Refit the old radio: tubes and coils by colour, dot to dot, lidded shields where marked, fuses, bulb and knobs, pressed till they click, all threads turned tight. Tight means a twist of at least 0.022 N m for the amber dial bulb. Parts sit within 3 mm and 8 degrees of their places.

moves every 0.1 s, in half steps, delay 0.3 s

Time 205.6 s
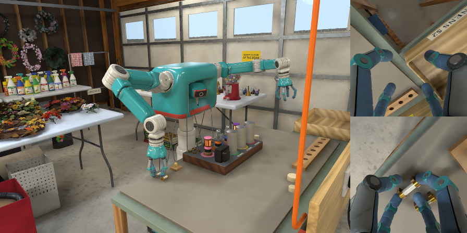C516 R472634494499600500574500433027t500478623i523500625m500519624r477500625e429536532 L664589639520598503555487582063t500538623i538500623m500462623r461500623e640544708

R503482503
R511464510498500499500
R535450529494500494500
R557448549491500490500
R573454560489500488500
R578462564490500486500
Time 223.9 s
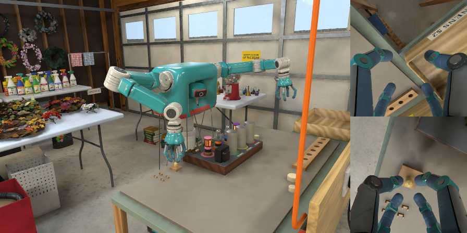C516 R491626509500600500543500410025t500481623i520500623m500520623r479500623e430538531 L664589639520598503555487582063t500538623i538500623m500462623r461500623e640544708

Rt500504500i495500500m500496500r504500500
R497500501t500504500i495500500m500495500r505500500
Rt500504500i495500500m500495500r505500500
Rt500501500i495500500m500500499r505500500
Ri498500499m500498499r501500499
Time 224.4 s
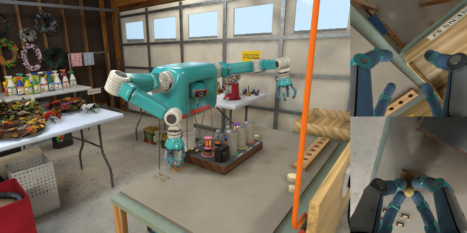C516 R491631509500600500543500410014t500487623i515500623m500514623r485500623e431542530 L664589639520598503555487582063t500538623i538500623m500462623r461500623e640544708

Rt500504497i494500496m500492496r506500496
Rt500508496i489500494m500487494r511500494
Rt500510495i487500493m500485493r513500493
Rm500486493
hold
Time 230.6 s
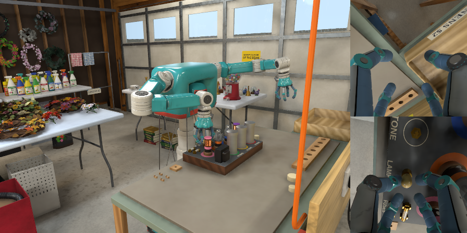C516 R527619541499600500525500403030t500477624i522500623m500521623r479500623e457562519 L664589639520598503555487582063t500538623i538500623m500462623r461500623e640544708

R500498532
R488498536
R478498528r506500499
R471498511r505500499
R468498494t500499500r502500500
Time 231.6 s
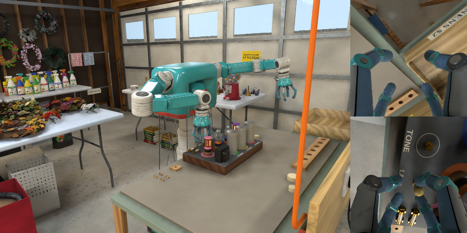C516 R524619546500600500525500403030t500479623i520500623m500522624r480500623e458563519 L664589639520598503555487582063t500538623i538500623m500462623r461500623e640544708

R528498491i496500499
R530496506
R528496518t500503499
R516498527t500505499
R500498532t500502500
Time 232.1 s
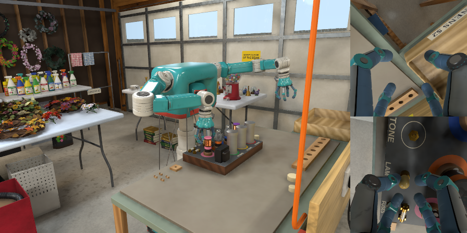C516 R528619542499600500525501403031t500476624i521500623m500521623r479500623e459563519 L663588639520598502555487582063t500538623i538500623m500462623r461500623e640544708

R489498532500496500500r503500499
R486498516500478500500r507500498
R485500493500458500500i501500500r506500498
R487500483500456500500r503500499
R489498488500468500500
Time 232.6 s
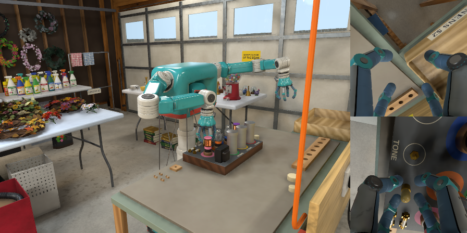C516 R530619548499600500528500404027t500480623i520500623m500521623r477500624e464566519 L664589639520598503555487582063t500538623i538500623m500462623r461500623e640544708

R493498496500482500500r500500501
R496498499r499500501
hold
hold
Rt500505500i496500500m500496500r505500500
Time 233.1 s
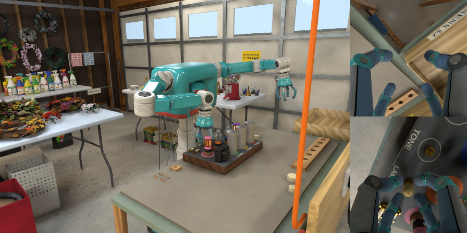C516 R528619545500600500554500416027t500480623i521500623m500521623r480500623e460563519 L664589639520598503555487582063t500538623i538500623m500462623r461500623e640544708

Rt500506500i495500500m500495500r506500500
Rt500506500i495500500m500495500r506500500
Rt500506500i495500500m500494500r506500500
Rt500506500i495500500m500494500r506500500
Rt500506500i495500500m500494500r506500500
Rt500500499i494500500m500499499r501500499
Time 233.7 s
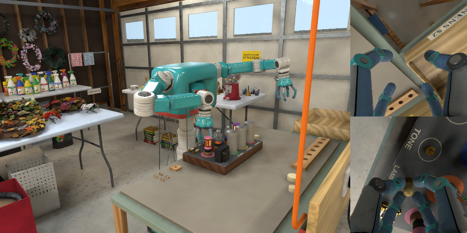C516 R528619545500600500554500416018t500485623i517500623m500517623r484500624e460563519 L664589639520598503555487582063t500538623i538500623m500462623r461500623e640544708

Ri494500500
Rt500506497i496500498m500494497r507500497
Rt500510496i493500495m500489495r513500494
R499498502500502500500i492500495m500489496
R500498500500516500500i492500495r513500494
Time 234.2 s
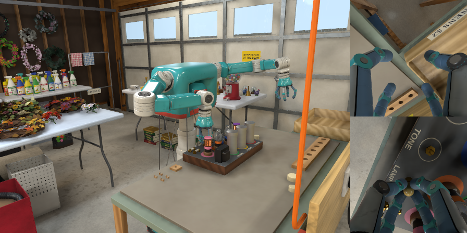C516 R528619545500600500554500416012t500488624i511500625m500514624r486500624e460563519 L664589639520598503555487582063t500538623i538500623m500462623r461500623e640544708

R500498500500532500500m500489495
R500498500501538498500i491500495
R500498500501538498500t500509496m500488494r513500494
R499498502500538500500i490500495r514500493
R499498502500540500500t500510495i489500494m499487493r515500492
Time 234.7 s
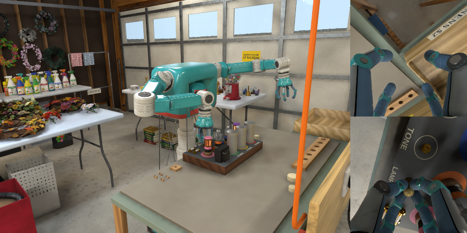C516 R527619545499600500541500409010t500489624i511500623m500512624r488500624e460564519 L664589639520598503555487582063t500538623i538500623m500462623r461500623e640544708

R500498500500540500500t500511495i488500494m499486493
R499498502500490500500i489500494m499486493
R499498502500474500500m499486493
Rm499486493
hold
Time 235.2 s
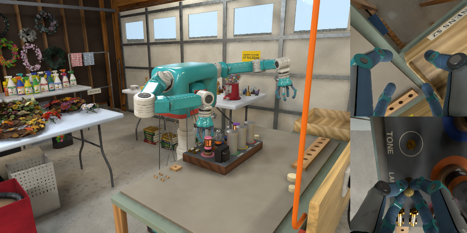C516 R528619545499600500510500400009t500490624i511500623m500512624r488500624e460565519 L664589639520598503555487582063t500538623i538500623m500462623r461500623e640544708

hold
R500498500500510500500t500508496i492500496m499489495r512500495
R500498500500518500500m499489495
R500498500500520500500m499489495r512500494
R500498500500520500500i491500495m499487494r513500493
R499498502498514499500t500510495i489500494m499486493r514500492
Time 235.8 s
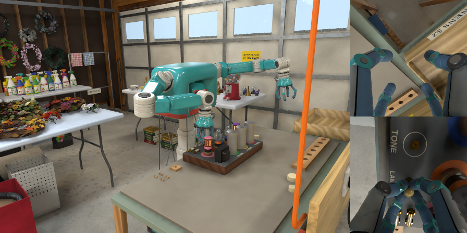C516 R528619545499600500516500401009t500490624i511500623m500513624r488500624e460565519 L664589639520598503555487582063t500538623i538500623m500462623r461500623e640544708

Ri488500493m499485492r515500492
Rt500510494m499486492
Rm499486492
Rm499486492
Ri488500494m499486493
hold
Rm499486493
Rt500506497i493500496m499492496r508500496
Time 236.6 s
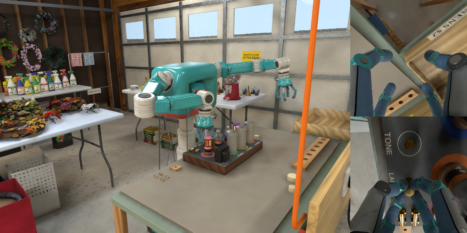C516 R527619545499600499505500400009t500490624i511500623m500513624r488500624e460565519 L664589639520598503555487582063t500538623i538500623m500462623r461500623e640544708

R500496500t500501500i499500500m500499500r501500500
R500494500t500499500i501500500m500501500r499500500
Rt500497500i503500500m500502500r498500500
R497488501t500497499i504500499m500503499r497500499
R497472501t500493499i507500500m500506499r493500499
R506448506t500486499i514500500m500514499r486500499
R520420515t500485500i514500500m500514500r486500499
R543408529500502500500i510500500m500510500
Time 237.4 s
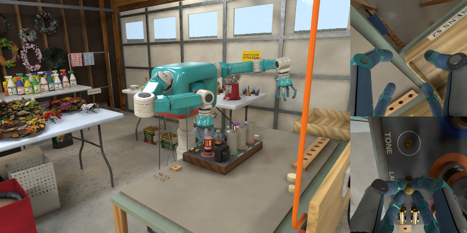C516 R527618545499600499505499400016t500486624i515500623m500516624r485500624e460564519 L664589639520598503555487582063t500538623i538500623m500462623r461500623e640544708

R569418546500504500500e602468492
R592438560502504501500e628456501
R602460566500504500500e637462514
R604480567500506500500e631484525
R600494565e618488533
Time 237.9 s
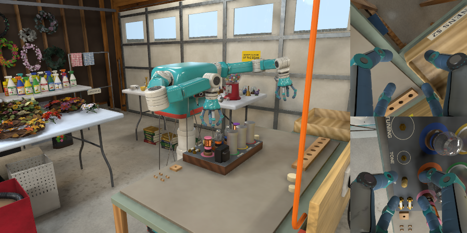C516 R539598552499600500503500400046t500470624i529500623m500530623r471500623e474557517 L664588639520598503555487582063t500538623i538500623m500462623r461500623e640544708

R590500560501504498500e599478538
R573500548
R568506544501504498500
R580512550501504498500
R594518559501504498500
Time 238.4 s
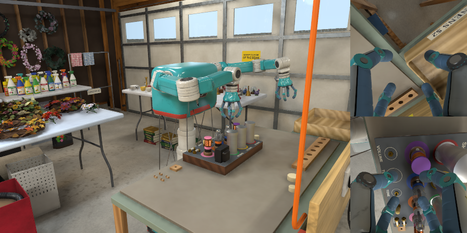C516 R566595569499600500499500400046t500470624i529500623m500530623r470500623e507550524 L664588639520598503555487582063t500538623i538500623m500462623r461500623e640544708

R602524568501504498500
R600536565501504498500
R597552562501504498500
R585570554501504498500
R564586541
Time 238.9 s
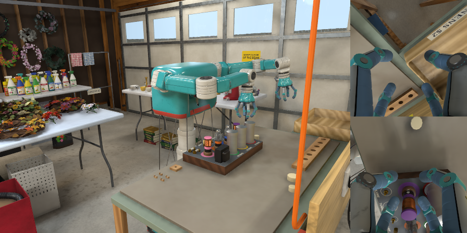C516 R590601584499600500495500400046t500470624i529500623m500530623r470500623e529551539 L664589639520598503555487582063t500538623i538500623m500462623r461500623e640544708

R538586525501502498500
R515568511
R503542503
hold
R498502499
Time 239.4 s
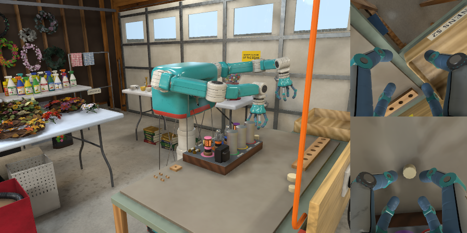C516 R607621595499600500492500400046t500470624i529500623m500530623r470500623e543560560 L664589639520598503555487582063t500538623i538500623m500462623r461500623e640544708

hold
hold
R497506501t500506500i495500500m500495500r505500500
R497516501
R498526499t500506500i495500500m500495500r505500500
R498532499t500506500i495500500m500494500r505500500
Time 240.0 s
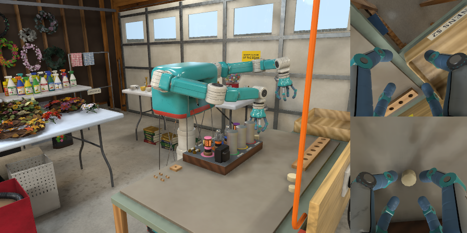C516 R607625595500600501493501400046t500470624i529500623m500530623r470500623e543563561 L664589639520598503555487582063t500538623i538500623m500462623r461500623e640544708

R498528499t500506500i495500500m500495500r505500500
R499520502t500506500i495500500m500494500r505500500
R497510501t500506500i495500500m500494500r505500500
Rt500506500i495500500m500494500r505500500
Rt500501499i495500500m500499499r505500500
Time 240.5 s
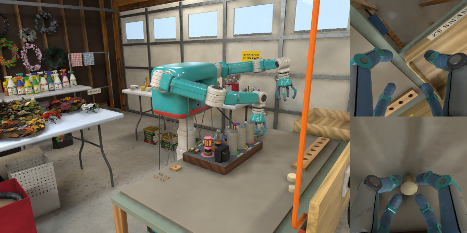C516 R607632594500600501493501400029t500480624i522500623m500523623r477500623e543567562 L664589639520598503555487582063t500538623i538500623m500462623r461500623e640544708

R500498500t500509496i490500496m500488495r510500496
Rt500523486i471500481m500468480r529500481
Rt500533474i459500462m500456461r542500461
R497494501t500536469i457500455m500454453r544500455
R497480501t500535470i458500457m500455454r543500456
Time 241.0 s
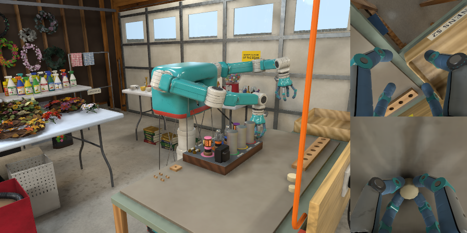C516 R607634595500600501493501400022t500484624i517500623m500519624r482500624e543568562 L664589639520598503555487582063t500538623i538500623m500462623r461500623e640544708

R496460499t500534471r543500457
R480434496i458500458
R463416492
R438410483
R417418476e455470426
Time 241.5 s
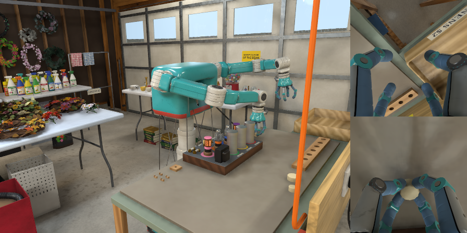C516 R606629594500600501493501400019t500486622i516500622m500519623r483500622e543566561 L664589639520598503555487582063t500538623i538500623m500462623r461500623e640544708

R414432473e450478430
R417450476499500502500e452482442
R427462480e458484454
R432472482e457492458
R419476477
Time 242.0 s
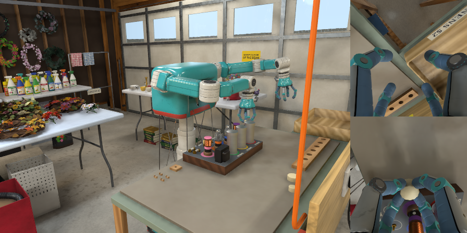C516 R588608589501600501492501400019t500486622i516500622m500519623r483500622e533557544 L664589639520598503555487582063t500538623i538500623m500462623r461500623e640544708

R402486471
R410518474
R432548481
R463554490
R487544496
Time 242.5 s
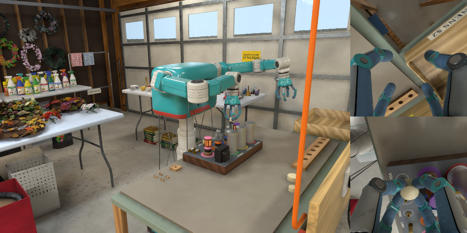C516 R566603582500600500492500400019t500486622i516500622m500519623r483500622e518554530 L664589639520598503555487582063t500538623i538500623m500462623r461500623e640544708

R497524501
R499506502
R499496502498500499500
hold
hold
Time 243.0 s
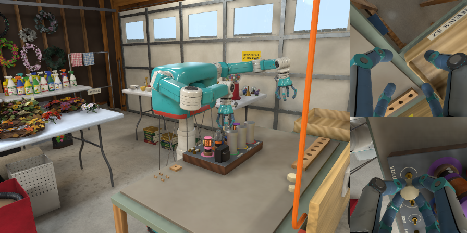C516 R559614580500600501493501400019t500486622i516500622m500519623r483500622e510561526 L664589639520598503555487582063t500538623i538500623m500462623r461500623e640544708

R501506503
R501514504t500533472i458501458m500454453r543501457
R501518504
R499518502
R498516499
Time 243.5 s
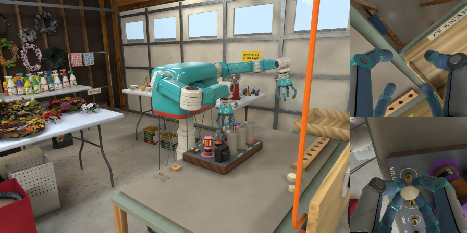C516 R560615580500600500493500400019t500486622i516500622m500519623r483500622e511561527 L664589639520598503555487582063t500538623i538500623m500462623r461500623e640544708

R498512499
R499506502
hold
Ri458501459r543501457
Ri458501458r543501456
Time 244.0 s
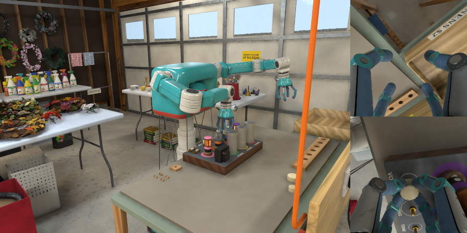C516 R560620580500600500493500400019t500486622i516500622m500519623r483500622e511564527 L664589639520598503555487582063t500538623i538500623m500462623r461500623e640544708

R500498500i458501458r543501456
R500506500i458501458r543501456
R499516502i458501459r543501457
R499522502i458501458m500454452r543501456
R500524500i459501459r543501456
R500524500t500532474i459501460m500455455r542501458
R500526500t500533472i459500459m500455456
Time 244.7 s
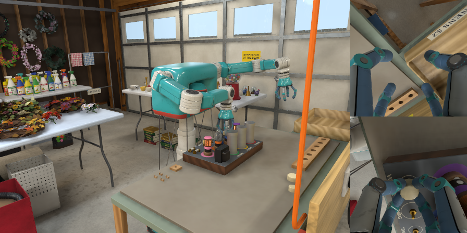C516 R560621580500600500493500400019t500486622i516500622m500519623r483500622e511565527 L664589639520598503555487582063t500538623i538500623m500462623r461500623e640544708

R500516500
R499508502
R499498502
R499490502
R499488502
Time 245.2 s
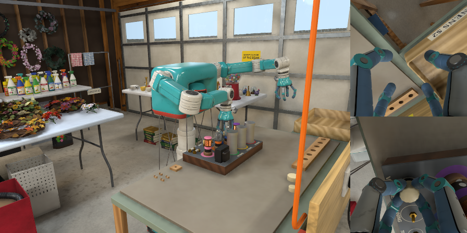C516 R560623580501600499492499400017t500487622i515500621m500518622r484500622e510566527 L663588639520598502555487582063t500538623i538500623m500462623r461500623e640544708

hold
hold
Rt500519488i474500483m500471482r527500482
R499490502t500500499i499500500m500499500r501500500
R499492502t500499500i501500500m500501500r499500500
Rt500498500i502500500m500502500r498500500
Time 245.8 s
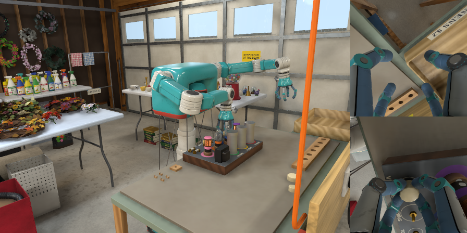C516 R560622580500600500492500400018t500487622i515500621m500518622r483500622e510565527 L664589638520598503555487582063t500538623i538500623m500462623r461500623e640544708

Rt500498499i502500499m500502499r499500499
R498494499t500492500i508500500m500506499r494500499
R497480501t500491500m500507499r493500499
R497462501t500493501i506500501m500504500r494500500
R497436501i503500501r498500501
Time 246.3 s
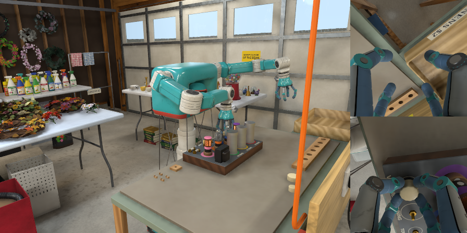C516 R560621580500600500493500400027t500482622i519500622m500522623r479500623e511565527 L664589639520598503555487582063t500538623i538500623m500462623r461500623e640544708

R497416501i502500501
R497412501t500499500
R497426501
R499468502
R499508502
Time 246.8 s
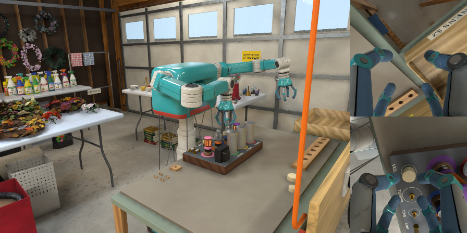C516 R560607580500600500492500400040t500474623i526500623m500527623r473500623e511558526 L664589639520598503555487582063t500538623i538500623m500462623r461500623e640544708

R499516502
hold
hold
hold
B499500504
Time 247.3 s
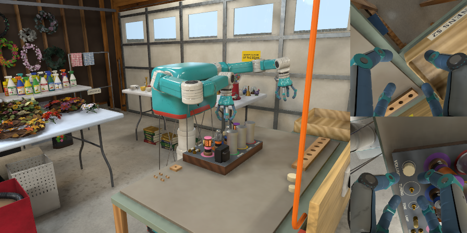C516 R560602580500600500492500400040t500473623i526500623m500527623r473500623e512554526 L664589639520598503555487582063t500538623i538500623m500462623r461500623e640544708

B495500515
B489500532
L495494507 B483500547
L495496507 B480501558
R500498500 L498498504 B478503569
B476504577
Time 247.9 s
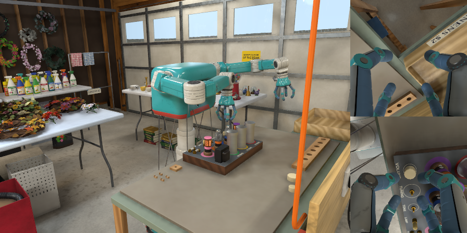C516 R561603583500600500497500400040t500473623i526500623m500527623r474500623e515554528 L662589646519598504552487585063t500538623i538500623m500462623r461500623e636544715

R502498501 B476505582
B478507582
B482509576
B488510565
B494512547
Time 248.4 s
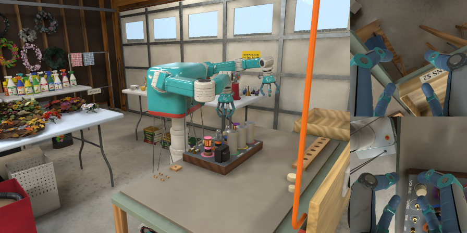C516 R562602599500600500515500401040t500473623i526500623m500527623r474500623e528554536 L650589680519598507535487593063t500538623i538500623m500462623r461500623e611544742

B499513527
R500498497 L501498496 B500514518
R496498499 B500515518
B499515525
L497496503 B497516534
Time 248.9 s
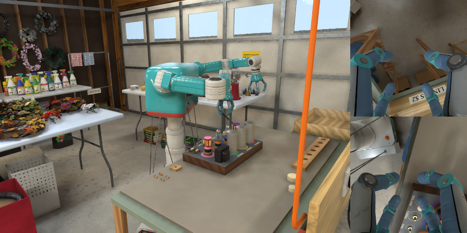C516 R565602611500600500530500405040t500473623i526500623m500527623r474500623e541554543 L640589704517598510521487597063t500538623i538500623m500462623r461500623e592544760

B495516542
R499496501 B495517554
L496496504 B494518563
B492519568
B490520577
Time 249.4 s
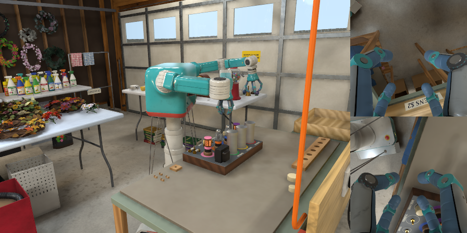C516 R566603616500600500536500407040t500473623i526500623m500527623r474500623e546554546 L634589713517598511514487598063t500538623i538500623m500462623r461500623e582544766

B489521587
L498498504 B489523595
R501500502 B488524602
B487526605
R498498501 B486528606
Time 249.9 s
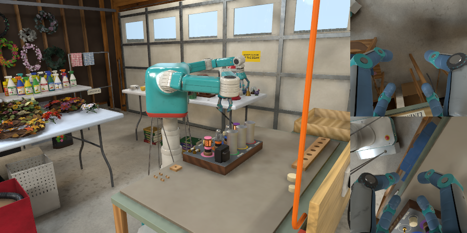C516 R567602629500600500553500415040t500473623i526500623m500527623r474500623e561554558 L616588738515598514496487599063t500538623i538500623m500462623r461500623e557544780

L498496501500498500500 B486530609
B485532612
R501498502 B485535613
B484537612
B484539612
